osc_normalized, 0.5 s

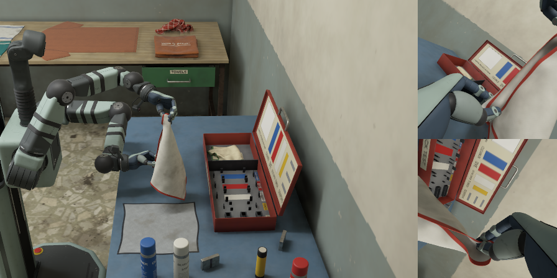R 561 -156 327, 16 -91 -39, 99 17 -1, 0, tips 12 37 104, 19 42 105, 4 38 105, -10 38 102. L 525 -141 146, 82 -58 1, -58 -82 0, 3, tips 13 -29 105, 18 -44 106, 4 -45 105, -10 -47 102. Base. Camera 556 -1609 1132, 8 85 -52, 100 -8 3

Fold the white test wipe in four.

[0.000, 0.000, 0.000, 0.000, 0.000, 0.000, 1.00, 0.000, 0.000, 0.000, 0.000, 0.000, 0.000, 0.000, 0.000, 0.000, 0.000, 0.000, 0.000, 0.000, 0.000, 0.000, 0.000, 0.000, 0.000, 1.00, 0.001, -0.043, -0.001, 0.000, 0.020, -0.011, 0.000, 0.028, 0.001, 0.000, 0.038, 0.001, 0.000, 0.000, 0.000]
